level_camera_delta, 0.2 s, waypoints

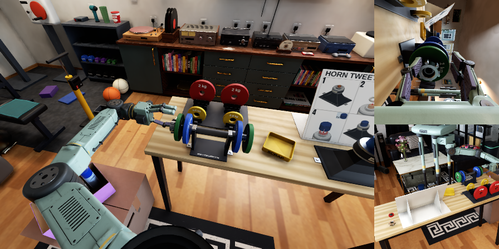R -61 428 479, 98 0 -22, 1 -100 2, 66. Base. Camera 1351, 0 70 72, 100 0 0

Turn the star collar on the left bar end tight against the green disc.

R501466502501500500499 B500500500
